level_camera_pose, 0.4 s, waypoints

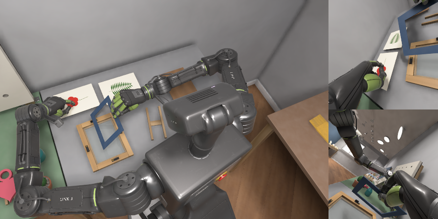R -119 951 511, -68 61 -40, -52 -79 -32, 0, tips 15 39 124, 21 51 126, 5 50 124, -13 48 122, -28 49 109. L -354 1046 554, 2 100 6, -35 6 -94, 0, tips 33 -78 95, 29 -109 122, 5 -40 64, -10 -38 58, -22 -37 55. Base. Camera 1908, 7 87 50, 100 -8 0
R470738378432561460448421468000t500500500i500500500m500500500r500500500l500500500 L412762388502600506465506406000t500500500i500500500m500500500r500500500l500500500 B500500500

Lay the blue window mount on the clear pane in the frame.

R465744368428557460453418469000t500515494i499490496m499498499r500498499
